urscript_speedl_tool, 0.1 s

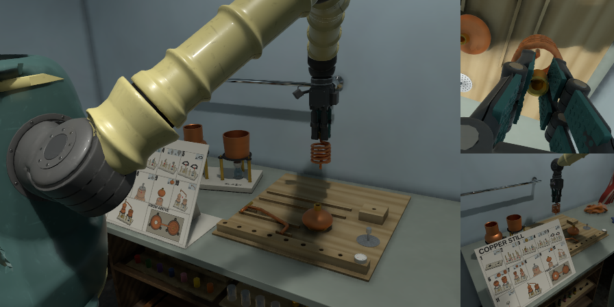R 259 387 1203, 0 100 0, 47 0 88, 17. Camera 1397, -2 34 94, 100 6 0

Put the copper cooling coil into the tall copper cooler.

speedl(in_tool([0.209, 0.043, -0.075, -0.01, 0.03, -0.12]), a=5)
rq_move(255)
